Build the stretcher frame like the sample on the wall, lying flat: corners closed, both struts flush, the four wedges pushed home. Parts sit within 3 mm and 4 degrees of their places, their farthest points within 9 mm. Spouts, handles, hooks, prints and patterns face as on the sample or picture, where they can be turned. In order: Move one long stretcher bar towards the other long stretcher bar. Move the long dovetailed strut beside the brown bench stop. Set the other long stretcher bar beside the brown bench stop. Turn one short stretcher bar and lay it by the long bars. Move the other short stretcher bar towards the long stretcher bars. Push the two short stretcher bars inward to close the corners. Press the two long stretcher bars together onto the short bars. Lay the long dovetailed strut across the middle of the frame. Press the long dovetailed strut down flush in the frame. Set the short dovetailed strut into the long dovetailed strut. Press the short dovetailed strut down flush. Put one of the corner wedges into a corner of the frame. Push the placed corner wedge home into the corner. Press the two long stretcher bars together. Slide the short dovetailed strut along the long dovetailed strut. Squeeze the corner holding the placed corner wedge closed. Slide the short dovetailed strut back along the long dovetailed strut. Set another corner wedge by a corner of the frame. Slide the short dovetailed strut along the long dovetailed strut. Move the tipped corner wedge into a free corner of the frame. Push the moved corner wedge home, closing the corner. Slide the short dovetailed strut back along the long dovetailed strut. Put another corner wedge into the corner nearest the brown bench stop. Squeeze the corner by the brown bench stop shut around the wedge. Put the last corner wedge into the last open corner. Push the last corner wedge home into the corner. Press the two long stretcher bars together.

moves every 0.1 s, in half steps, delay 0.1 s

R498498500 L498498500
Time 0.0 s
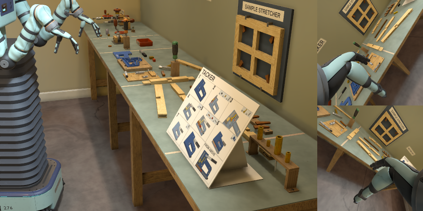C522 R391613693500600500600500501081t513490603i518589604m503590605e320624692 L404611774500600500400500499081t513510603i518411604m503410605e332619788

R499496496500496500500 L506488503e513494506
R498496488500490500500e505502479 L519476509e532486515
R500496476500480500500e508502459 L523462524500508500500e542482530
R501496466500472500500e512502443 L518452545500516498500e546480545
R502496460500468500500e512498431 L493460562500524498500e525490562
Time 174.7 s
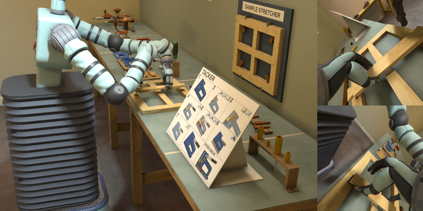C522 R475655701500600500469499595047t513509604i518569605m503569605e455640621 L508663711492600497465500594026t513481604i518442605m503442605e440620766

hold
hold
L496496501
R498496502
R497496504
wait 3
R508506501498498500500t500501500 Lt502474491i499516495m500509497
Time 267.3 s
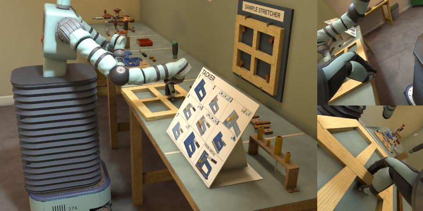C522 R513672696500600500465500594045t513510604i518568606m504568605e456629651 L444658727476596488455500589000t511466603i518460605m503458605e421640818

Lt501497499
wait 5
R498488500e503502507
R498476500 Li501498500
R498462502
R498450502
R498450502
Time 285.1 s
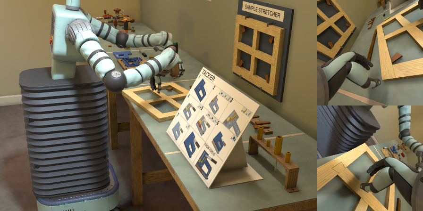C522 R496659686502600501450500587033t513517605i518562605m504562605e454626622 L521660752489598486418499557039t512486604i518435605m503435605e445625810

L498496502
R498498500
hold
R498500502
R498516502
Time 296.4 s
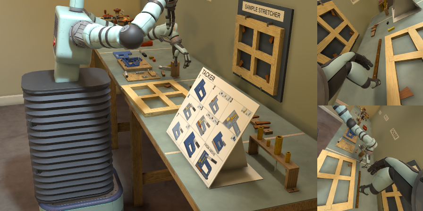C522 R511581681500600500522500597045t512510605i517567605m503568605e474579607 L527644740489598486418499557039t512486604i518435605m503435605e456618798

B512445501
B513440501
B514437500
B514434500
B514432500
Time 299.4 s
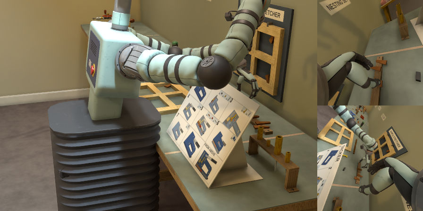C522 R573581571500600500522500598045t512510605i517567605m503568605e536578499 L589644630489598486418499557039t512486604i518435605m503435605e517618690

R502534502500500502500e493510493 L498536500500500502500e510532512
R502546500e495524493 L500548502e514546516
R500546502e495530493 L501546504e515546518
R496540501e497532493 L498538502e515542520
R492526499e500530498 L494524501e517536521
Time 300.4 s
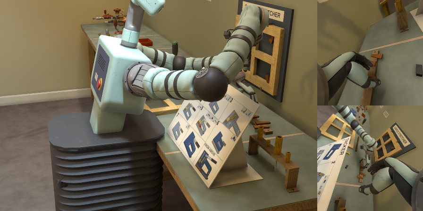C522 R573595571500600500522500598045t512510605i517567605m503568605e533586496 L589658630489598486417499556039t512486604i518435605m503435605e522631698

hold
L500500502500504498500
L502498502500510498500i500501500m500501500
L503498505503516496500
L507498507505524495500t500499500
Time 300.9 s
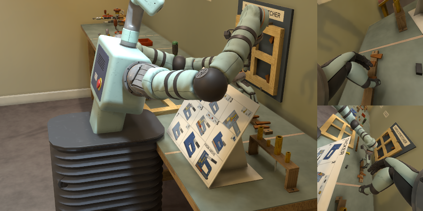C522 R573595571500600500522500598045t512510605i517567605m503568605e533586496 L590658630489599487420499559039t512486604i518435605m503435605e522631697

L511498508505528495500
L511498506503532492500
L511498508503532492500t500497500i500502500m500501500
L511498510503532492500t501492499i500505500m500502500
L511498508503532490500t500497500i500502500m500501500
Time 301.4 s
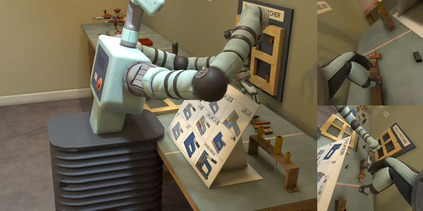C522 R573595571500600500522500598045t512510605i517567605m503568605e533586496 L593658632492599493438501579037t513485605i517436605m503436605e524629694

L511498508503532490500t500501500m500501500
L511498508503530492500
L511498508501528492500
L507498505501522494500t500501500
L503496505501516496500
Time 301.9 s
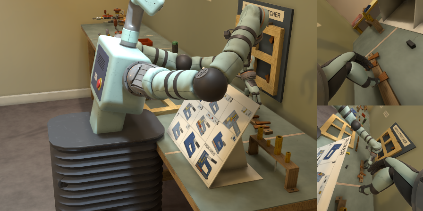C522 R573595571500600500522500598045t512510605i517567605m503568605e533586496 L597659634498600497462502592033t513483604i517438605m503437605e527627688

L499496504501510496500
hold
L498498502
hold
hold
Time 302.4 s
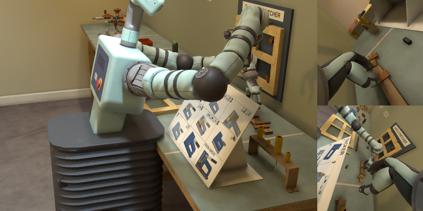C522 R573595571500600500522500598045t512510605i517567605m503568605e533586496 L598659634501600497472503596033t513484604i517438605m503437605e528626686

L496506501
L496522501
L498532502502498500500
L498534502
L498530502
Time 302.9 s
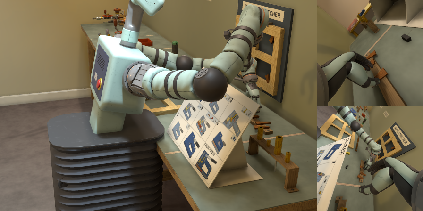C522 R573595571500600500522500598045t512510605i517567605m503568605e533586496 L599664635501600498472503596033t513484604i517438605m503437605e527628686

L496524499
L496514501
hold
L498498502
Lt500497500i500503500m500503500
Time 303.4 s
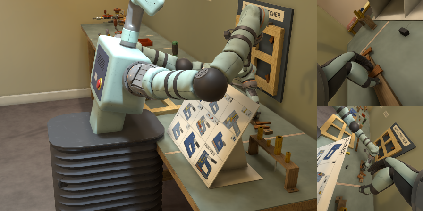C522 R573595571500600500522500598045t512510605i517567605m503568605e533586496 L599669635501600498472502596033t513483604i517438605m503437605e526631685

Lt500496500i500505500m500505500
hold
Lt500496500i500505500m500505500
Lt500496500i500504500m500505500
Lt500496500
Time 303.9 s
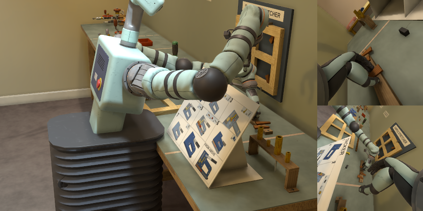C522 R573595571500600500522500598045t512510605i517567605m503568605e533586496 L599669635501600498471502596026t513481604i517443605m503443605e526630684

Lt500495500
Lt500499500m501500500
Lt500495499i500504499m500501500
Lt500491498i500506499m500503499
Li500505499
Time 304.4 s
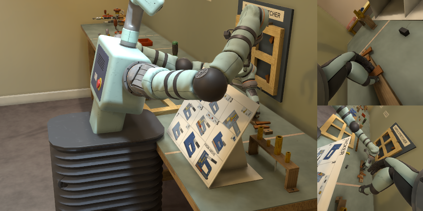C522 R573595571500600500522500598045t512510605i517567605m503568605e533586496 L599669635501600498471502596019t513478605i517447605m504446605e526630684

Li500505499
Lm500502499
Lt501493498
Li500505498
Lm500502500
L494498501
L490498499
L484498498
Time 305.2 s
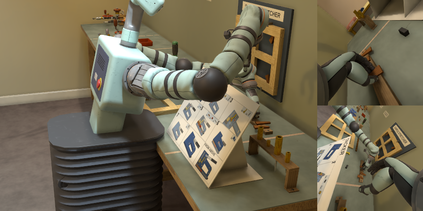C522 R573595571500600500522500598045t512510605i517567605m503568605e533586496 L599670635501600498472502596015t513476604i518449605m503448605e526631685

L482498495
L484498498t501495499i500504499
Lt500498500i500501500m500501500
L494498501t500501500i500499500m500499500
Lt500502500i500499500m500498500
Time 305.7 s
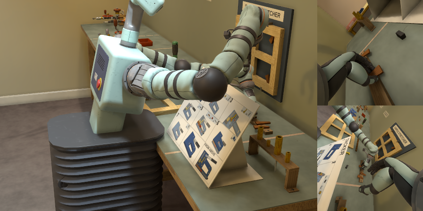C522 R573595571500600500522500598045t512510605i517567605m503568605e533586496 L596670634501600498471502596016t512476604i518448605m503448605e525633687

Lt500502500i500498500m500497500
Lt500503500i500497500m500497500
Lt500507500i500492500m500492500
Lt500510500i500492500m500492500
Lt501511500i500493500
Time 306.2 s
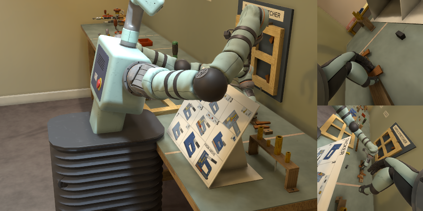C522 R573595571500600500522500598045t512510605i517567605m503568605e533586496 L595670634501600498471502596026t512480604i518442605m503441605e525633687

Lt501509500
hold
Lt500504501
Lt500502501
Lt500501501
L496498501t500500501
L486498498501500496500t500499500
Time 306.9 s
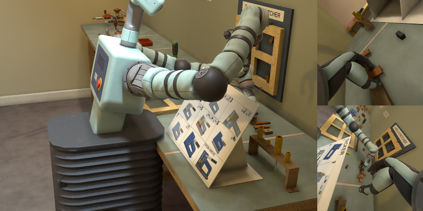C522 R573595571500600500522500598045t512510605i517567605m503568605e533586496 L595670634501600498472502596040t513489605i518437605m503437605e525633687

L477498495501500494500
L480498497t500498500
R496496501 L492496501500500498500t500497500
Lt500496500
hold
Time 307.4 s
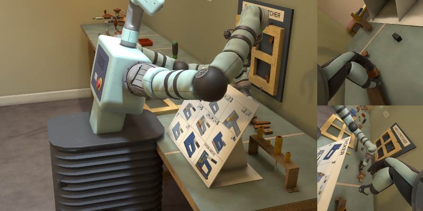C522 R573595571500600500522500598045t512510605i517567605m503568605e533586496 L593670633504600499472502596038t513488605i518437605m503437605e523635690

L498498500t500496500i499502500m500502500
L496500499t500497499m500501500
L496500499t500493499i500504500m500503500
Lt500492498i500505499m500503499
Lt500493499i500505499
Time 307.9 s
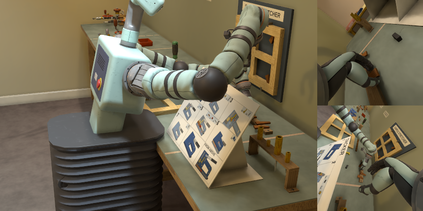C522 R573595571500600500522500598045t512510605i517567605m503568605e533586496 L593670633504600499472502596030t513482604i517439605m503439605e523635690

Lt500503501i500499501m500500501
Li500497501
hold
Lt500498500i500504500m500502501
Lt500494500i500505500m500504500
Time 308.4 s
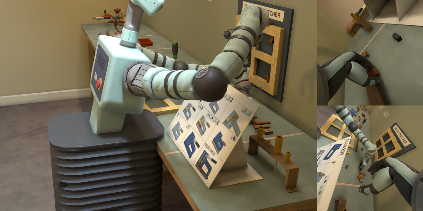C522 R573595571500600500522500598045t512510605i517567605m503568605e533586496 L593670633504600499472502596028t513481605i518440605m503441605e523635690

Li500505500m500505500
Lt500495500i500506500m500505500
Lt500501500i500501500m500505500
Lm500505500
Lt500498499i500502499m501500500
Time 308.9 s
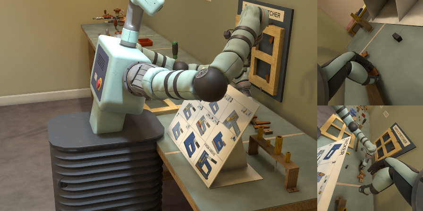C522 R573595571500600500522500598045t512510605i517567605m503568605e533586496 L593670632504600499472502596020t513477605i518445606m503445605e523635690

Lt501488497i500508498m501501499
Lt501480494i499513496m500503498
Lt502476492i499516495m500506498
Lt502478492
hold
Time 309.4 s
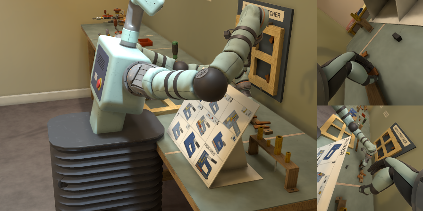C522 R573595571500600500522500598045t512510605i517567605m503568605e533586496 L593670632504600499472502596017t512475604i517446605m503446604e523635690

hold
Lt503479493
hold
hold
hold
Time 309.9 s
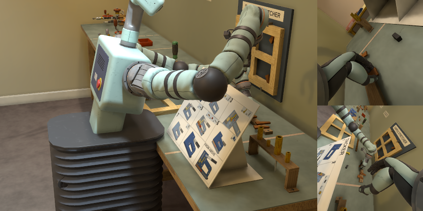C522 R573595571500600500522500598045t512510605i517567605m503568605e533586496 L593670632504600499472502596016t512475604i517446606m503446605e523635690

L498496502497500506500
L498496502496500512500
L500494502498500514500
L500494500498500512500t503485496i500512496m500504499
hold
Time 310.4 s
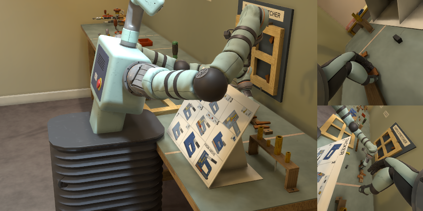C522 R573595571500600500522500598045t512510605i517567605m503568605e533586496 L593670633497600497471502596016t512475604i517446606m503446605e524633688

L498496502500500502500t503485495
Lt502484495
hold
L496496501
L496486501
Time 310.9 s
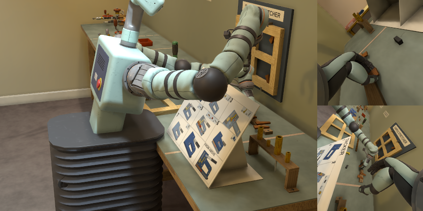C522 R573595571500600500522500598045t512510605i517567605m503568605e533586496 L593670632493600497472501596017t513476605i518447606m503446605e525632687

L498474502
L498458502
L496450499
L496454499
L496466501
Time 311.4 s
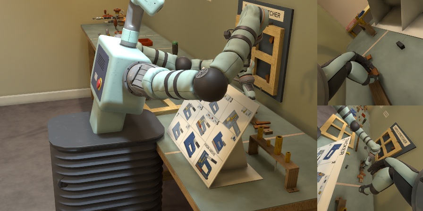C522 R573595571500600500522500598045t512510605i517567605m503568605e533586496 L593663633494600497472501596017t513476605i518447606m503446605e526629688

L498480502
hold
hold
hold
B498503499
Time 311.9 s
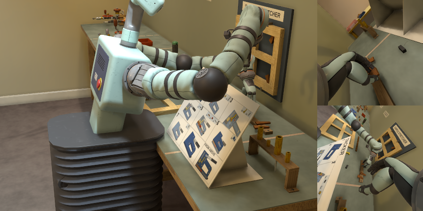C522 R573595571500600500522500598045t512510605i517567605m503568605e533586496 L593658632493600497472501596017t513476605i518447606m503446605e527627688

B493512495
B486523491
B479533487
B473542484
B470548481
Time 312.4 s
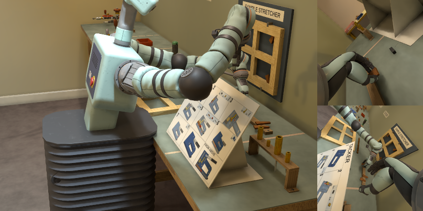C522 R562596575500600500525500597045t512510605i517567605m503568605e522586501 L584658637493600497475501597017t513476605i518447606m503446605e520627694

B469551480
B469552480
B470549481
B473543483
B477536486
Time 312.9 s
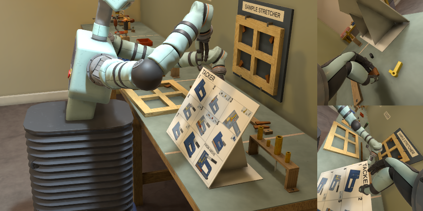C522 R537595588500600500532500595045t512510605i517567605m503568605e490586518 L563658648493600497481501598017t513476605i518447606m503446605e503627709

B483527489
B491515494
B497507497
B498511496
B495523490
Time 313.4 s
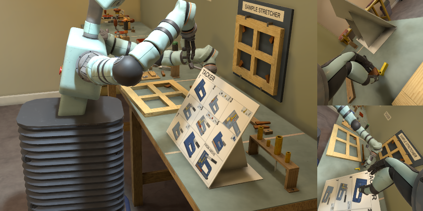C522 R526595595500600500535500594045t512510605i517567605m503568605e476587526 L553658654493600497485502599017t513476605i518447606m503446605e496627717

B492537485
B490548481
B489555478
B488558477
B489557477
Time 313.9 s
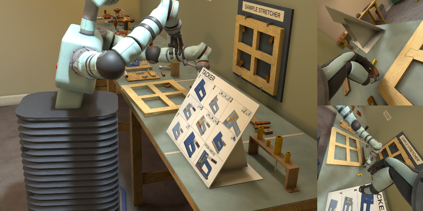C522 R513595611500600500541500591045t512510605i517567605m503568605e461586543 L545657667493600498492502600017t513476605i518447606m503446605e492627733

B490551479
B492542483
B494531488
B496518493
hold
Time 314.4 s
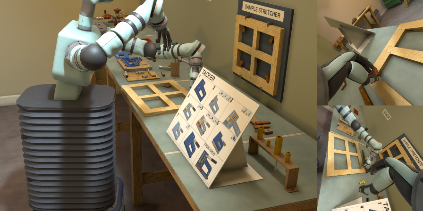C522 R503595627500600500547500588045t512510605i517567605m503568605e444586564 L538658681493600498498502600017t513476605i518447606m503446605e489627750

hold
hold
hold
hold
Lt503485495
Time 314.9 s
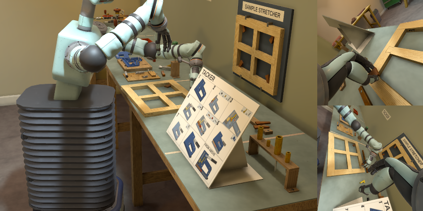C522 R503596625500600500547500588045t512510605i517567605m503568605e443586565 L538658680493600499498501600017t513476605i518447606m503446605e489627751

hold
hold
R512500512500498502500t501500500 L481504503500504498500
R530500531502496502500t501501500m500499500 L465510507500506498500
R549502554501492504500 L452518509498510498500t502483495i499513495
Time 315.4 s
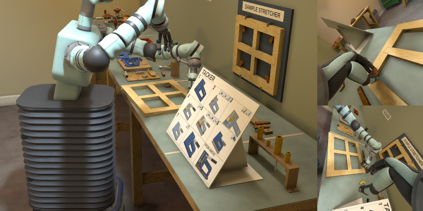C522 R505596628499600500546500589045t513510605i517567605m503568605e446587566 L535659681494600499500501600017t514476604i518447606m503447605e489628753

R563502566501490506500t500502500 L442522510499512496500t502481494i498515494m500504498
R570504573503490507500t500501500i500499500 L448518509499512496500t502479493i498516494m501505498
R572504573503488505500 L463510507498508498500t503478492i499516494
R574504574501488504500m500499500 L479504503500504500500
R574504574503490507500t500501500 Lt502481494i500514495m500504499
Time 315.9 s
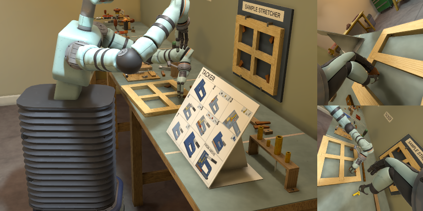C522 R523597645492600502537501593043t513512605i517567605m503567605e472593580 L524664682497600498509502600016t514476605i517447605m504447605e485636761

R574506574503490507500t500505500i500497500m500498500 Lt501485495i500512496m500503499
R576508574501488504500t500501500i500499500
R574512574501488504500
R571520569503490505500t500499500 Li499512496
R556548557502492502500 L496496501
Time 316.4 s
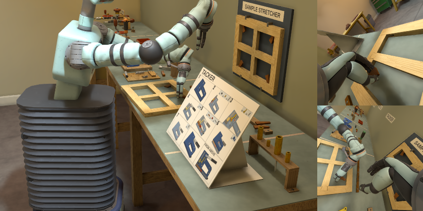C522 R545601665484599503526502596040t513513605i517565605m503566605e491592607 L524664682496600498509502600017t513476604i518447605m504447605e485636761

R540574542500494502500
R523590522
R507600507
R498604500
R496602497
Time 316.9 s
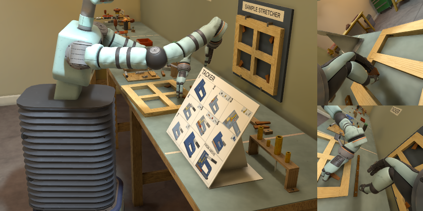C522 R553624673482598502523502597040t513513605i517566605m503565605e495601620 L523664682496600498509502600017t513476604i518447605m504447605e485636761

R496602499
R498602502
R498598502
R496588499
R496566499
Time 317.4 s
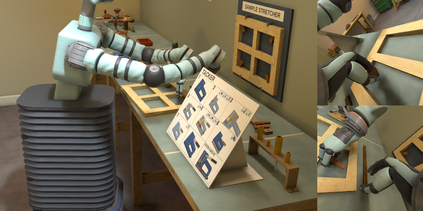C522 R553653673482598502523502597040t513513605i517566605m503565605e493619617 L523664682496600498509502600017t513476604i518447605m504447605e485636761

R496542499
R496520501
hold
hold
hold
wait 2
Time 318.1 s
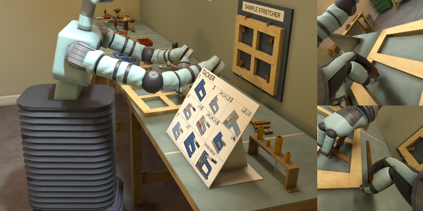C522 R553661673483598502523502597040t513513605i517566605m503565605e492625618 L523664682496600498509502600017t513476604i518447605m504447605e485636761

hold
R496494499
hold
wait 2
R502514500 L500508500501500496500
R504530501502500500500 L500520500501502492500
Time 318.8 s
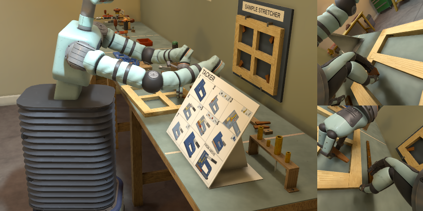C522 R553661673483598502523502597040t513513605i517566605m503565605e492625618 L524664682497600498509502600017t513476604i518447605m504447605e485636761

R504534501 L500524500501502494500
R502530500500500498500 L500522498501502496500
R498526500 L498520500501500496500
R496522499 L498516502
R496512501 L498506502
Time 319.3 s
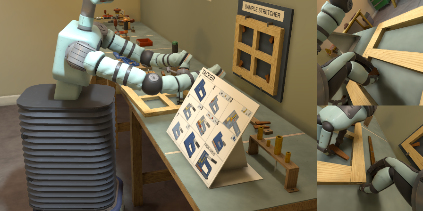C522 R554671672483598503523501597040t513513605i517566605m503565605e491628621 L524671682501600499510501599017t513476604i518447605m504447605e483640761

hold
hold
L502498498502500500500
R498498502 L508500497
L508498497
